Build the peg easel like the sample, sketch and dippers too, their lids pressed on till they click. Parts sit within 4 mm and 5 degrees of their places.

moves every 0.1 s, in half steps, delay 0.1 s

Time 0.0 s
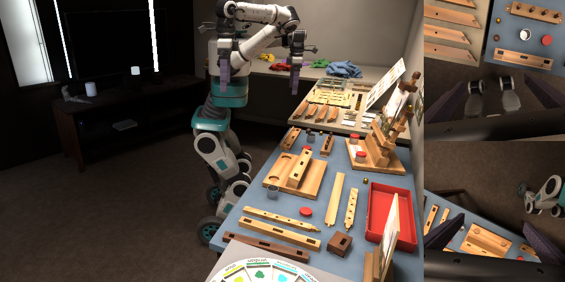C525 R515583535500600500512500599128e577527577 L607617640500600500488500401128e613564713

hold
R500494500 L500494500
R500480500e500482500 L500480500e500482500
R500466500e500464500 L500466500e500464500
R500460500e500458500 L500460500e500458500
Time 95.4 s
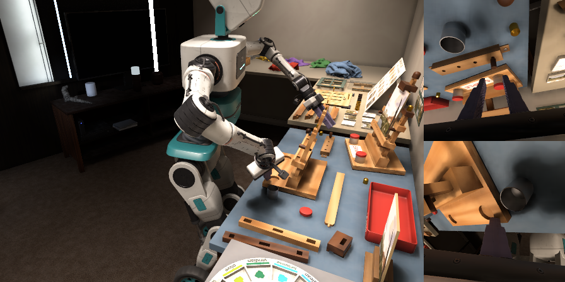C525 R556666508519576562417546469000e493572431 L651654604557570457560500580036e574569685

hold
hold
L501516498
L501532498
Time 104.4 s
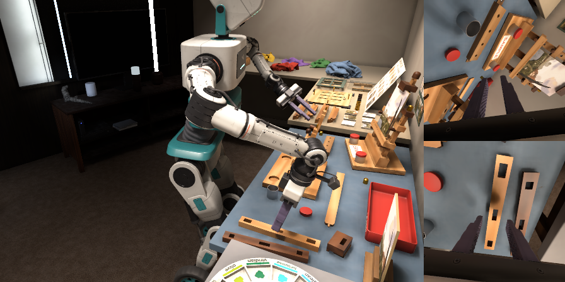C525 R552662437477597512454500411051e499567431 L621635592562546437576444533027e554570696

R502516499
R504532499
R504534499
R502530499
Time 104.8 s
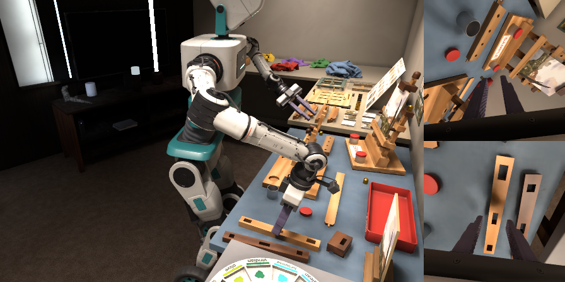C525 R553667437477597512454500411051e502568431 L621635592562546437575444534027e554570696

R500528500
R500524500
R498514501
hold
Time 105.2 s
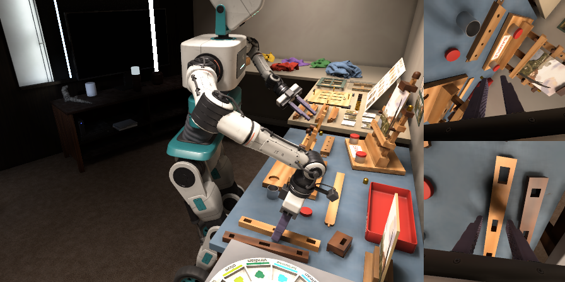C525 R553672437477597512454500411051e503570431 L621635592562546437575444534027e554570696

hold
R502500499500500500460
R502500499500500500460
R500500500500500500460
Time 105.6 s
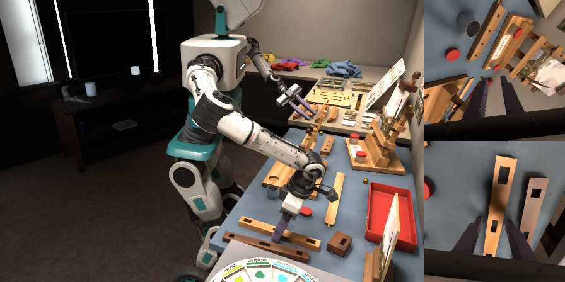C525 R553672437477597512454500411051e503570431 L621635592562546437575444534027e554570696

hold
R500500500500500500469
hold
R500496500
R501474502
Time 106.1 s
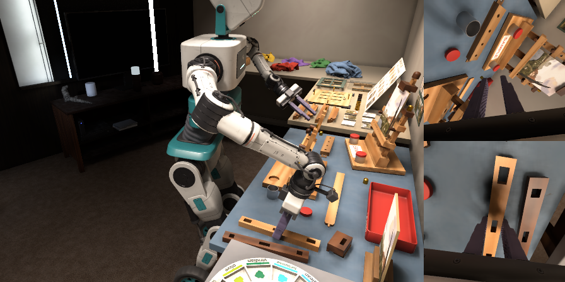C525 R553672437477597512454500411029e503569431 L621635592562546437575444534027e554570696

R501448504498502501500
R502430516498510501500
R504422530501518502500
R505420548501526504500
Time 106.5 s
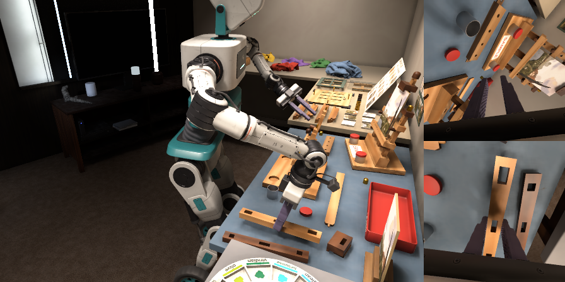C525 R553660439478597512449499414029e498566431 L621635592562546437575444534027e554570696

R508420560501532504500
R509420564501534504500e492480500 Le500502500
R509420564501536504500e496480501
R509420564501536504500e498484501
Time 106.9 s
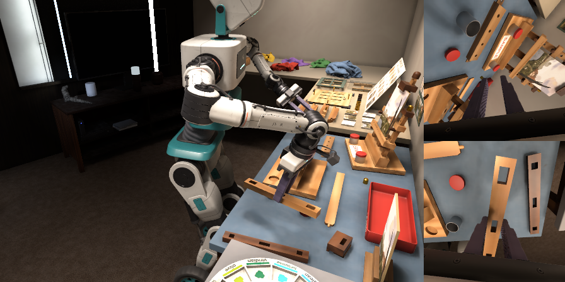C525 R555642452480596517430498429029e496562430 L621635592562546437575444534027e554570696

R509420564501536504500e504486501
R509420566501536504500e504482501
R509422566501536502500
R509422566501536502500
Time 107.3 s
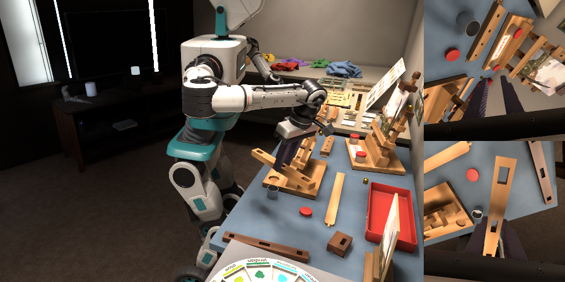C525 R557624467483596522413496451029e497559431 L621635592562546437575444534027e554570696

R511422563501536504500
R515424562501536504500
R519428563501536504500
R527436563500536506500
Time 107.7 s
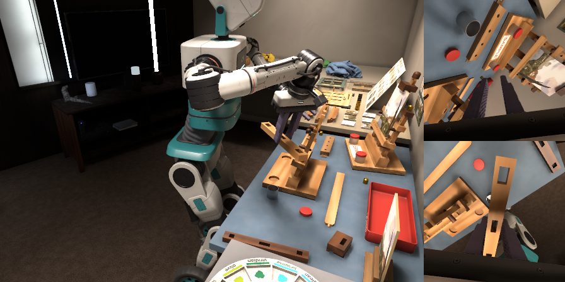C525 R560607481488596526403494477029e502553432 L621635592562546437575444534027e554570696

R537444562500536506500e552454517
R552456563502536506500
R564466562502536506500
R578480558502534508500
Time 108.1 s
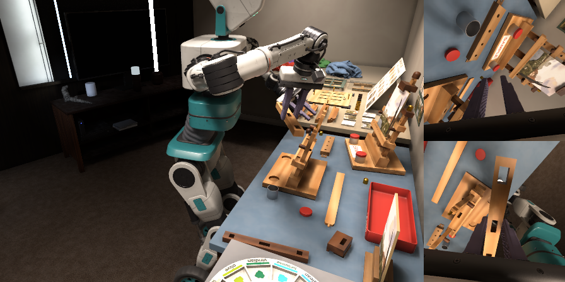C525 R570595495491595529401489504029e516544437 L621635592563546437575444534027e554570696

R587490555500532508500
R591498552500530508500
R591504548500530508500e576480552
R593508546502530506500e571482556
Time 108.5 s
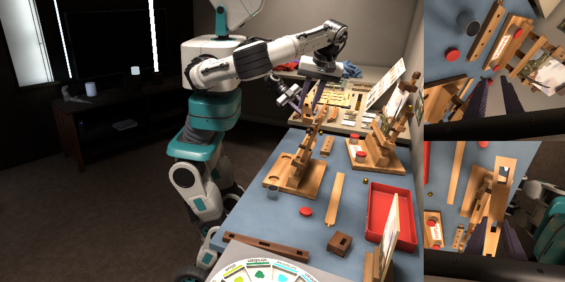C525 R589594507491595531406482528029e535539447 L621635592562546437575444534027e554570696

R586512543502528506500
R556526533501518504500
R526536518501510502500
R508526506
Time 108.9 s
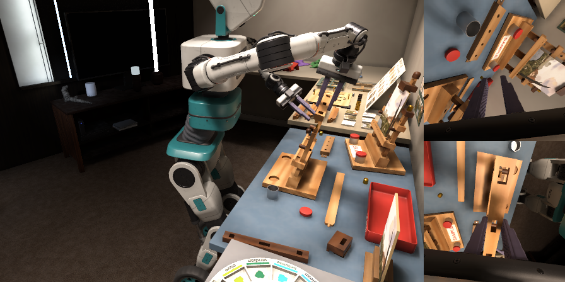C525 R604598516491594533413477543029e545540456 L621635592562546437575444534027e554570696

hold
hold
hold
R498514499
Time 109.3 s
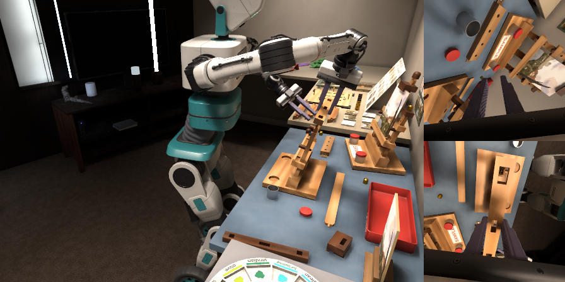C525 R604600516492594533413477544029e545540456 L621635592562546437575444534027e554570696

R496528499
R494530502
R494526502
R494526502
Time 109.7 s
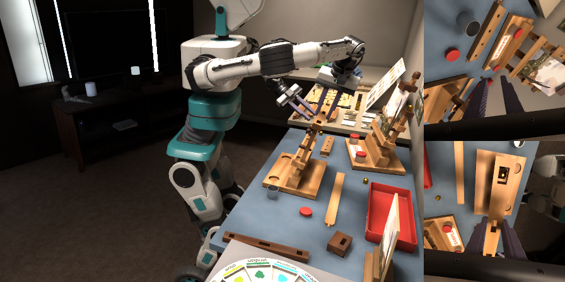C525 R603606516492594533413477544029e545543454 L621635592562546437575444534027e554570696

R494530502
R495528503e497502497
R495526503e497502497
R493530504
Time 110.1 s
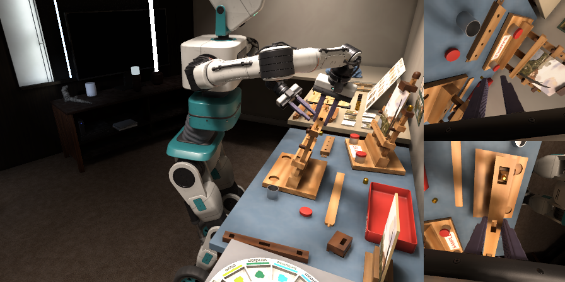C525 R602613517492594533413477544029e545545453 L621635592562546437575444534027e554570696

R491540505
R491544505
R491542505
R493534504
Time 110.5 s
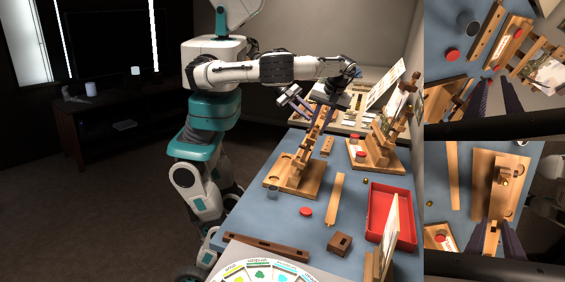C525 R600622518492594533413477544029e545549452 L621635592562546437575444534027e554570696

R495526503
R496514501
hold
hold
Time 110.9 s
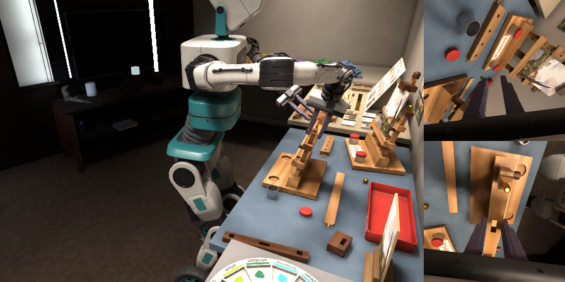C525 R599625518492594533413477544029e545551452 L621635592562546437575444534027e554570696

R500502500500500500515
hold
hold
hold
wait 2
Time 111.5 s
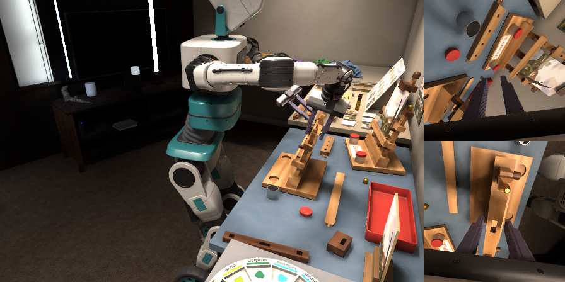C525 R599626518492594533413477544044e545551452 L621635592562546437575444534027e554570696

R502496499
R505476495
R506454490e494474502
R505442486
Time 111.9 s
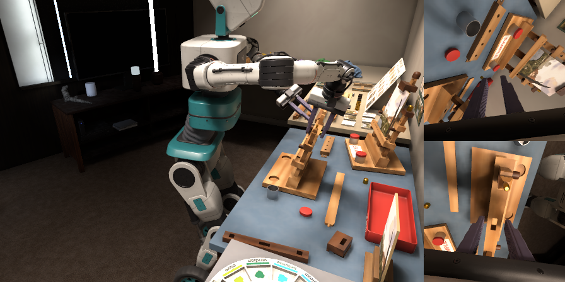C525 R600620517492594533413477544044e545548452 L621635592562546437575444534027e554570696

R496436485500502500508
R471434485500504500500
R444432484501506502500
R427434484501508504500e437474465
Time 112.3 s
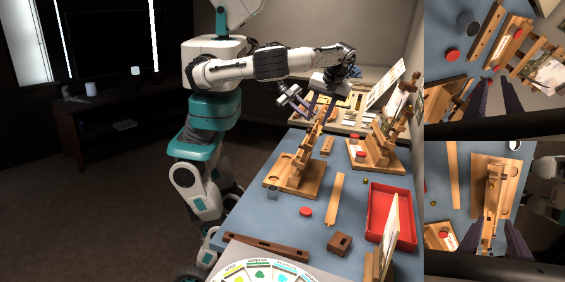C525 R594606514493594533415477547050e537543448 L621635592562546437575444534027e554570696

R417438485503508503500e431476467
R412444480503510503500
R410452472502514506500
R413476459500518508500
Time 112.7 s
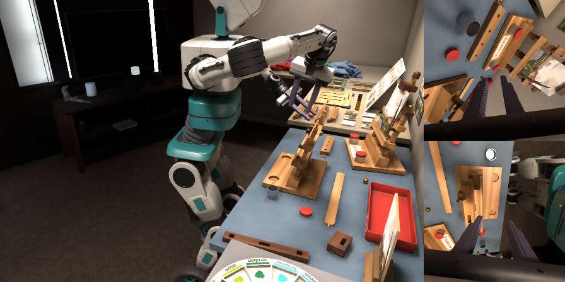C525 R575593509494593535419475554052e520540439 L621635592562546437575444534027e554570696

R419502445499522511500
R437534434499526511500
R456562429497526511500e425544476
R471576429495526512500
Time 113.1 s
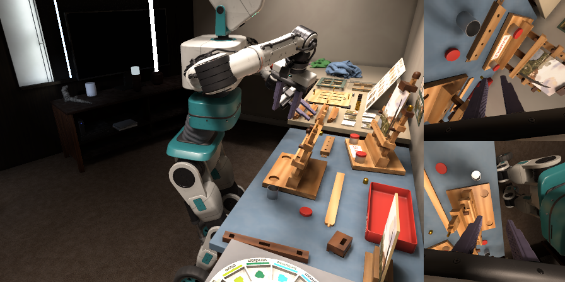C525 R561600495495593536433470568052e502549433 L621635592562546437575444534027e554570696

R480580433494526510500
R480582433494524510500
R482582432494524510500
R482580432494524508500
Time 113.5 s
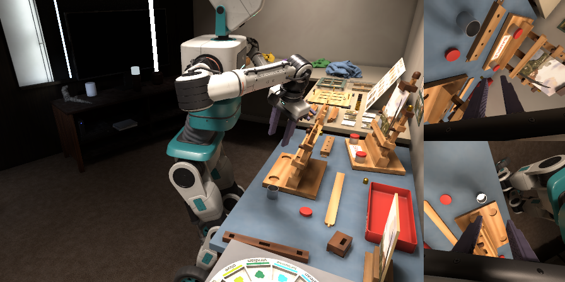C525 R556620478494594533452468582052e490558431 L621635592562546437575444534027e554570696

R481580430492524508500
R483578428492526510500
R485576427492528510500
R488572423490530511500
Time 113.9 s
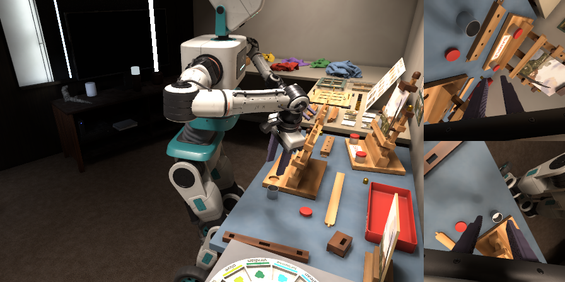C525 R553635465493595530469469590052e483564431 L621635592562546437575444534027e554570696

R489568420487530512500
R491558420485530512500
R495548421485530514500
R498538424485530514500
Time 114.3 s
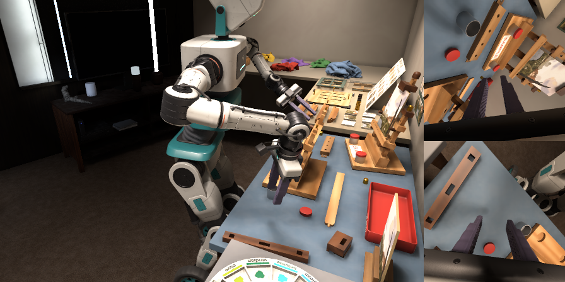C525 R550648447490597523494476597052e485565431 L621635592562546437575444534027e554570696

R501530425483530515500
R501524427483530515500
R502520429481528515500
R502520429481528515500
